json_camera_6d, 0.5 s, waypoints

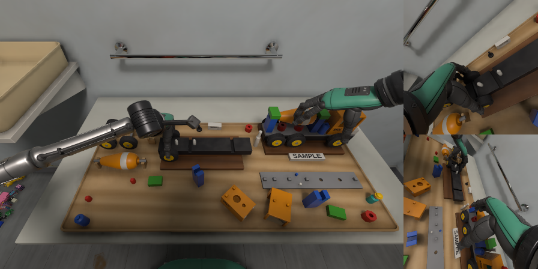R 306 -13 467, 0 63 77, -83 -43 35, 96, tips 15 -12 123, 21 106 124, 4 106 125, -13 107 122, -28 104 102. L -106 18 593, 0 65 76, 0 76 -65, 96, tips 15 10 124, 21 -104 125, 4 -103 125, -13 -95 121, -28 -96 107. Base. Head 0 43. Camera 1291, 0 -64 -77
{"right": {"position": [0.306, -0.013, 0.467], "rotation": [-0.552, 0.645, -0.529, -0.834, -0.429, 0.347], "gripper": 0.096, "thumb": [0.015, -0.012, 0.123], "index": [0.021, 0.106, 0.124], "middle": [0.004, 0.106, 0.125], "ring": [-0.013, 0.107, 0.122], "little": [-0.028, 0.104, 0.102]}, "left": {"position": [-0.106, 0.018, 0.593], "rotation": [1.000, 0.001, 0.003, 0.001, 0.757, -0.654], "gripper": 0.096, "thumb": [0.015, 0.010, 0.124], "index": [0.021, -0.104, 0.125], "middle": [0.004, -0.103, 0.125], "ring": [-0.013, -0.095, 0.121], "little": [-0.028, -0.096, 0.107]}, "base": [0.000, 0.000, 0.000], "head": [0.001, 0.751]}

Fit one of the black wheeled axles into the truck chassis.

{"right": {"position": [0.306, -0.013, 0.467], "rotation": [-0.552, 0.644, -0.529, -0.834, -0.429, 0.348], "gripper": 0.096, "thumb": [0.015, -0.012, 0.123], "index": [0.021, 0.106, 0.124], "middle": [0.004, 0.106, 0.125], "ring": [-0.013, 0.107, 0.122], "little": [-0.028, 0.104, 0.102]}, "left": {"position": [-0.105, 0.019, 0.593], "rotation": [1.000, 0.002, 0.003, 0.001, 0.755, -0.656], "gripper": 0.096, "thumb": [0.015, 0.012, 0.123], "index": [0.021, -0.105, 0.125], "middle": [0.004, -0.104, 0.125], "ring": [-0.013, -0.096, 0.121], "little": [-0.028, -0.097, 0.106]}, "base": [0.000, 0.000, 0.000], "head": [0.002, 0.751]}
